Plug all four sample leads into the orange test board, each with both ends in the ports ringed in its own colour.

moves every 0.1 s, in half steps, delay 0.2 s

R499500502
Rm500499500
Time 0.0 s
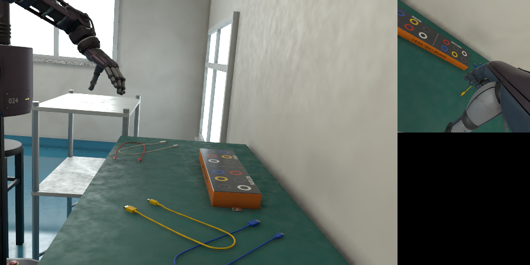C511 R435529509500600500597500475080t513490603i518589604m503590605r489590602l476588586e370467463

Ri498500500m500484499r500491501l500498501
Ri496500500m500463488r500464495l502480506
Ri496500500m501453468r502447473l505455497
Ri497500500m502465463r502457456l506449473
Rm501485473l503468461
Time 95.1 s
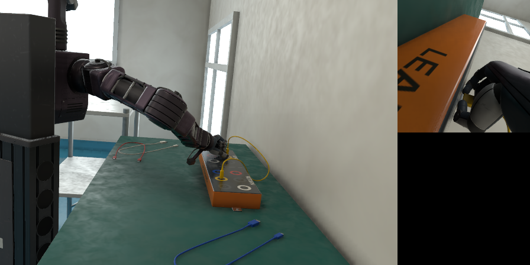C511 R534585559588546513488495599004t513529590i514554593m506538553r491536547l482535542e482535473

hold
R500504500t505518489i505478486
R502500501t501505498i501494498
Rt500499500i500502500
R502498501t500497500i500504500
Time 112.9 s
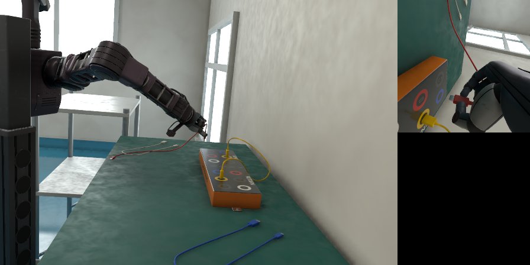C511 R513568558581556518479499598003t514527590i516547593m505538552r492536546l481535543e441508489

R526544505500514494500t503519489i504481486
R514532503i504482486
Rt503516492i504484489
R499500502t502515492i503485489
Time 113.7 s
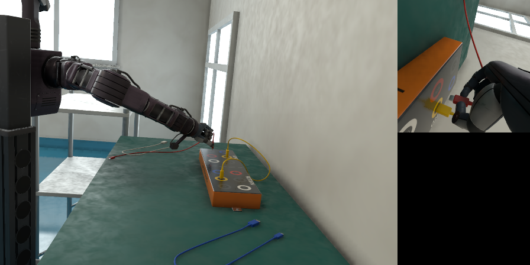C511 R520576558586550506493500600003t514527591i516547593m505538552r492537546l481535543e442526488

hold
hold
R499508502504500501500
R499516504508498501500
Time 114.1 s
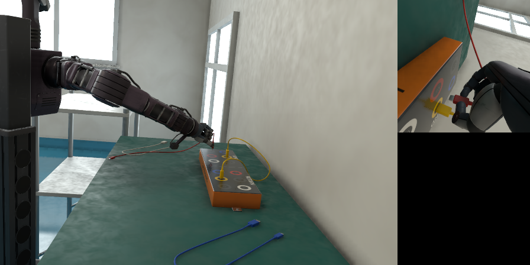C511 R520576558586550506493500600003t514527591i516547593m505538552r492537546l481535543e442526488

R501520504512498502500
R500518506510498501500
R499514504
R497510503502500501500
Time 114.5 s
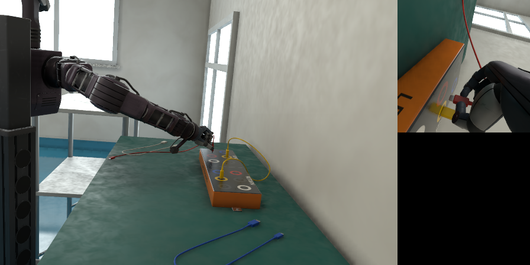C511 R520579559586550510492494599003t514527591i516547593m505538552r492537546l481535543e442530488

R497506501
R499506502
R499506502
R499508502
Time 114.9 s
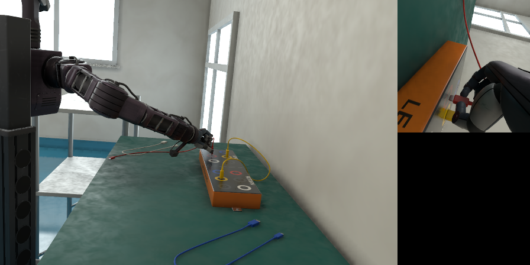C511 R520581559586550511492492599003t514527591i516547593m505538552r492537546l481535543e441534488

Rt503517491i503484488
Rt504519489i504481485
Rt505522487i505479483
Rt505524484i505477480
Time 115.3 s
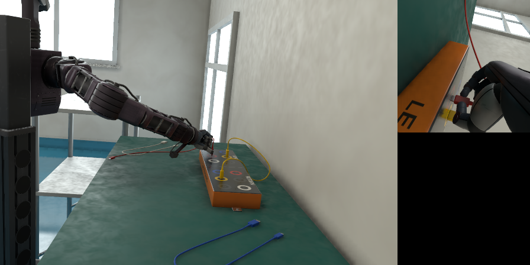C511 R520582559586550511492492599003t513527590i516547593m505538552r492537546l481535543e441535488

Rt506527482i506476477
Rt506528480i507474475
R499504502t507528479i507474474
R499506502
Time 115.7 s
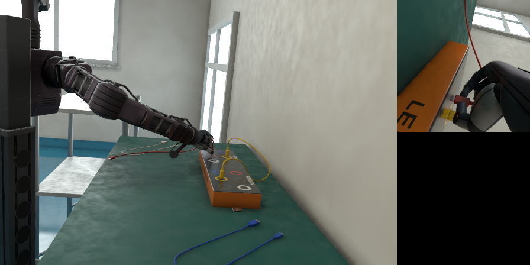C511 R520582559586550511492492599003t513527591i516548593m505538552r492537546l481535543e441535488

R500510500
R500516500
R500516500
hold
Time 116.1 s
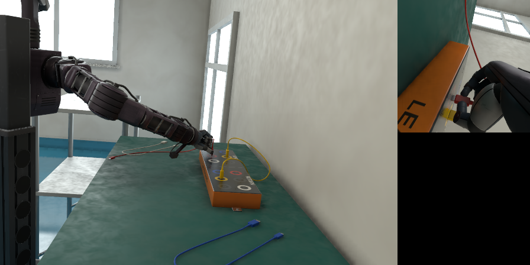C511 R520582559586550511492492599002t513528590i515548593m505538552r492537546l481535543e441535488

hold
Rt506527480i507472474
hold
Ri507472475r500500501
